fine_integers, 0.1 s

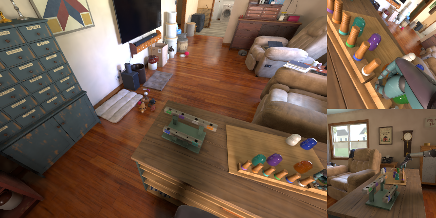R 529 -440 74, 0 0 -100, 82 58 0, 2, tips 15 34 124, 16 59 125, 6 44 71, -10 40 63, -21 39 57. Base. Camera 17 184 797, 66 30 -69, 41 -91 0
52863,-44043,7415,14476,27870,54,217,1507,3394,12418,1631,5869,12529,627,4353,7100,-970,4041,6300,-2085,3939,5674,0,0,0

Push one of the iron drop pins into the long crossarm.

52868,-44042,7440,14476,27870,55,0,1699,5229,11840,1899,4155,11943,627,4353,6800,-970,4041,6000,-2085,3939,5474,-1,-3,2
